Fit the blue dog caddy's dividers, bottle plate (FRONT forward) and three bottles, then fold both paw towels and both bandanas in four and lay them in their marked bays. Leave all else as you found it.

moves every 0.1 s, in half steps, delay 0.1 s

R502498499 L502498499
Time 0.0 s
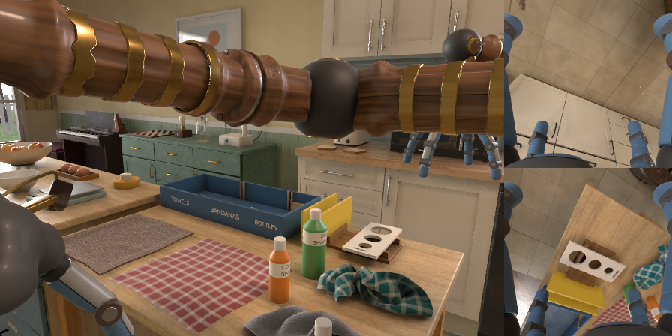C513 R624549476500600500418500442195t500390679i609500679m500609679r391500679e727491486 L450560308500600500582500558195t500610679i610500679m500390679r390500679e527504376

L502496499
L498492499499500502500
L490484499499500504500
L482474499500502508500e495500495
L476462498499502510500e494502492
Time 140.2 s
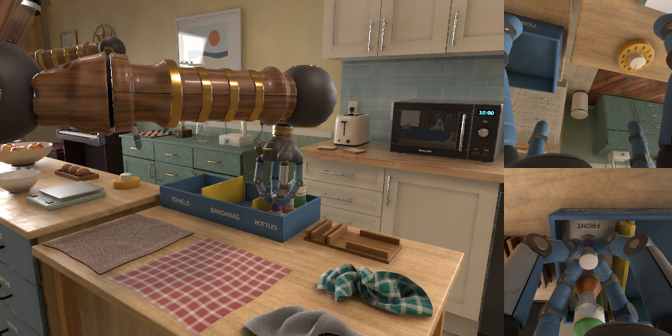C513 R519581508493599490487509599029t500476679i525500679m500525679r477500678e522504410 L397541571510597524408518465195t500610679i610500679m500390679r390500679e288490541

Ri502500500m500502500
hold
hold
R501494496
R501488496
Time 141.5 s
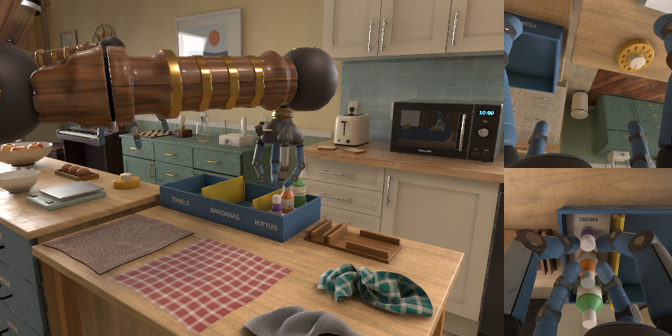C513 R519566508493599490487509599036t500472679i528500679m500528679r472500679e522496410 L397541570510597524408518465195t500610679i610500679m500390679r390500679e288490541

R501474498
R499484498
hold
hold
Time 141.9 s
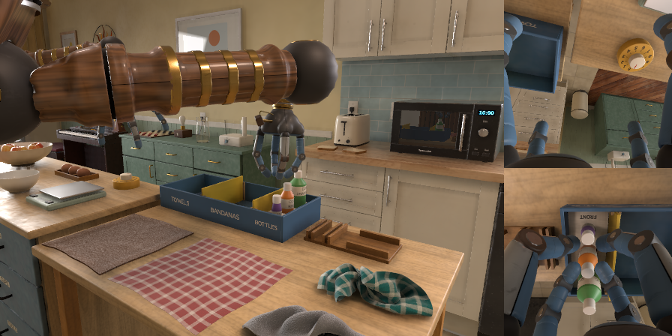C513 R519561508493599490487509599036t500472679i528500679m500528679r472500679e522494410 L397541570510597524408518465195t500610679i610500679m500390679r390500679e288490541

R501500496
hold
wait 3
Re496496507 Le507500504
hold
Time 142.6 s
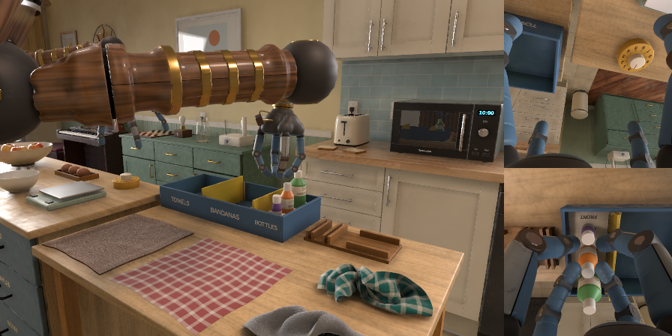C513 R519561508493599490487509599036t500472679i528500679m500528679r472500679e522493410 L397541571510597524408518465195t500610679i610500679m500390679r390500679e288490541

R499500496e498492508 L501500496e505492503
Re498490508 Le505490503
R501498498e497488510 Le503488503
Re496490507 Le505488503
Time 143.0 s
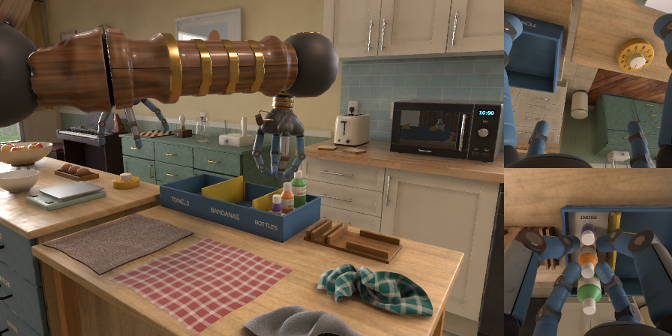C513 R519561508493599490487509599036t500472679i528500679m500528679r472500679e522491410 L398541570510597524408518465195t500610679i610500679m500390679r390500679e288488541

Re496486507 Le505484503
Re498486508 L499500498e505486503
Re497482510 Le503486503
Re496484507 Le505484503
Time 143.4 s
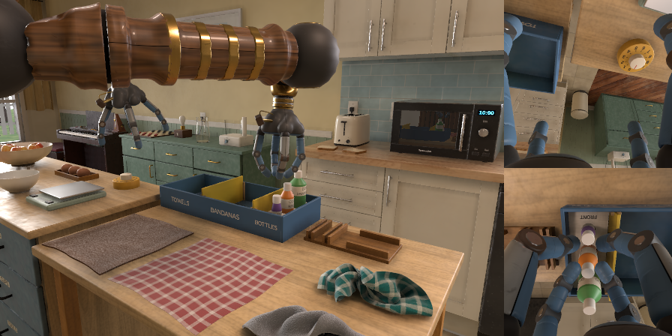C513 R519561508493599490487509599036t500472679i528500679m500528679r472500679e522486410 L397541571510597524408518465195t500610679i610500679m500390679r390500679e287484541

Re494486509 Le507484504
Re494488507 L499496496e507486504
Le508492502
R499498496e496492507 L501496498e508492502
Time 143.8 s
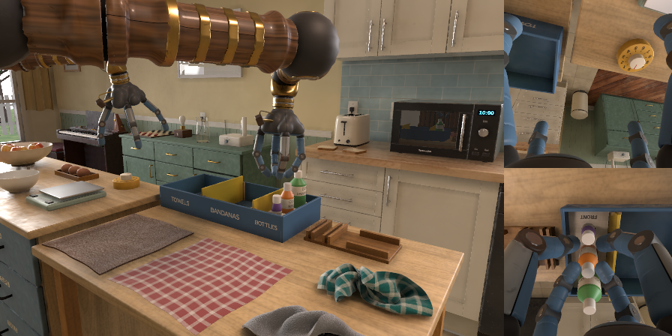C513 R519561508493599490487509599036t500472679i528500679m500528679r472500679e522484410 L397541570510597524408518465195t500610679i610500679m500390679r390500679e287481541

Re496494507 L501496498e508494502
hold
hold
hold
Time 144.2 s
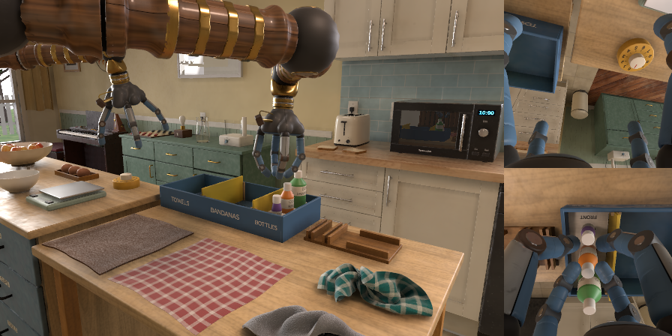C513 R519561508493599490487509599036t500472679i528500679m500528679r472500679e522482410 L397541571510597524408518465195t500610679i610500679m500390679r390500679e287479541

R501496498
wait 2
R491498494t500497500i504500500m500504500r496500500 L498500491t500496500i496500500m500504500r504500500
R482500489t500491500i509500500m500509500r491500500 L496502484499502502500t500491500i491500500m500510500r510500500
R467502483t500486500i514500500m500514500r486500500 L493506473498502501500t500488500i488500500m500512500r512500500
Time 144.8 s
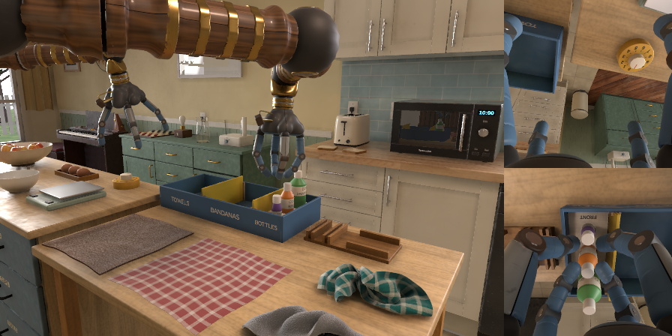C513 R517561508493599490487509599039t500471679i529500679m500529679r471500679e522482410 L397542570510597524408518465195t500607679i607500679m500393679r393500679e286479541

R455504476502500499500t500483500i517500500m500517500r483500500 L489510464498504501500t500490500i489500500m500511500r511500500
R442506470t500482500i519500500m500519500r481500500e508502479 L485516457497504503500t500493500i489500500m500511500r511500500
R432506468502500499500t500487500i515500500m500515500r485500500e507504483 L484518450495504503500t500495500i489500500m500511500r511500500
R432508468e506504487 L484518450495506503500t500495500i489500500m500511500r511500500
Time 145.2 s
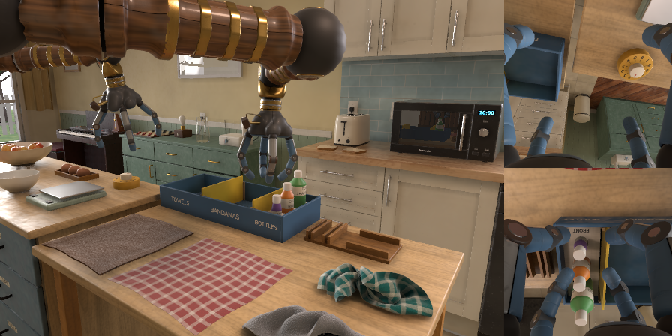C513 R507562503494599492487508599079t500450679i549500679m500549679r451500679e525482405 L394545562509597521407516467167t500595679i593500679m500408679r408500679e283481539

R432510468502500501500 L484520450495506503500t500494500i489500500m500511500r511500500e495516497
R432506470 L484518450495504503500t500492500i489500500m500511500r511500500e495510497
R432506468502500501500 L485518448495504503500t500492500i489500500m500511500r511500500e495510497
R430508467 L485520448493506502500t500491500i489500500m500512500r512500500e495512497
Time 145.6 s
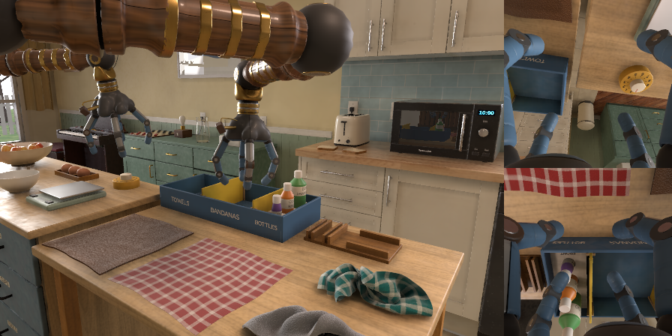C513 R493564497495600493487506599090t500446679i555500679m500555679r445500679e526482402 L391549553508598518406513470149t500588679i581500679m500419679r419500679e281483538

R432506470502500501500 L482518450493506502500t500491500i488500500m500512500r512500500
R432508470 L482518450495504503500t500491500i488500500m500512500r512500500
R430506467502498499500 L484518450495504503500t500491500i488500500m500512500r512500500
R430508467 L484520450495506505500t500491500i488500500m500512500r512500500
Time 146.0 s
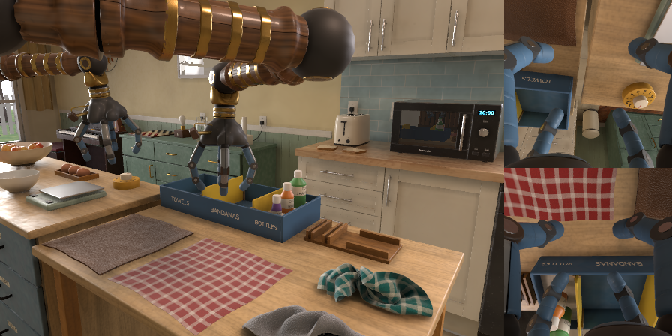C513 R478566491496600495487505599090t500446679i555500679m500555679r445500679e526485401 L387553542507599514404511473124t500577679i567500679m500433679r433500679e278486537

R432508468 L484520450495506505500t500489500i495500500m500505500r505500500
R432508468500500500500e494506515 L484518450495504503500t500488500i495500500m500505500r505500500
R432508468502500499500 L484518450495504503500t500488500e499510498
R432506468 L482518450495506503500t500497499i492500498m500508498r508500498e497508497
